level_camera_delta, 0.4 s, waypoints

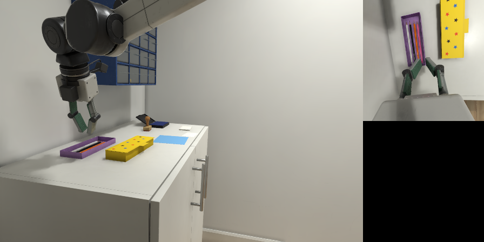R -257 135 626, -2 92 39, 98 10 -19, 13. Camera 219, 1 17 99, 100 -4 0

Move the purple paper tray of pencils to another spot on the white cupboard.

R495563501
